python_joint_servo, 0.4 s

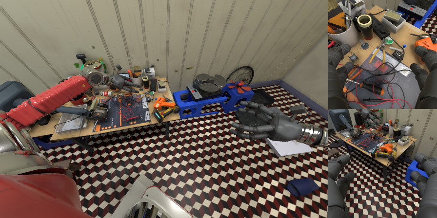R joints 57 30 -20 104 99 -73 38, 606 -69 615, 6 95 -30, 100 -7 0, 110, tips 18 -63 147, 18 63 147, -18 63 147, -18 -63 147. L joints 5 61 22 108 -113 44 -94, 610 524 511, 75 -12 -65, -15 -99 0, 110, tips 18 63 147, 18 -63 147, -18 -63 147, -18 63 147. Torso joints 55. Camera 249 42 956, 53 35 -77, 55 -84 0
right.servo_j([0.995, 0.528, -0.342, 1.813, 1.736, -1.278, 0.664])
right.gripper.move(0.110)
right.move_thumb(0.018, -0.063, 0.147)
right.move_index(0.018, 0.063, 0.147)
right.move_middle(-0.018, 0.063, 0.147)
right.move_ring(-0.018, -0.063, 0.147)
left.servo_j([0.089, 1.061, 0.386, 1.890, -1.975, 0.777, -1.646])
left.gripper.move(0.110)
left.move_thumb(0.018, 0.063, 0.147)
left.move_index(0.018, -0.063, 0.147)
left.move_middle(-0.018, -0.063, 0.147)
left.move_ring(-0.018, 0.063, 0.147)
torso.move(0.055)

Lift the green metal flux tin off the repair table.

right.servo_j([0.842, 0.391, -0.252, 1.651, 1.878, -1.219, 0.324])
right.gripper.move(0.085)
right.move_thumb(0.018, -0.053, 0.147)
right.move_index(0.018, 0.046, 0.147)
right.move_middle(-0.018, 0.046, 0.147)
right.move_ring(-0.018, -0.046, 0.147)
left.servo_j([0.226, 1.046, 0.194, 1.778, -2.006, 0.693, -1.679])
left.gripper.move(0.084)
left.move_thumb(0.018, 0.052, 0.147)
left.move_index(0.018, -0.046, 0.147)
left.move_middle(-0.018, -0.046, 0.147)
left.move_ring(-0.018, 0.046, 0.147)
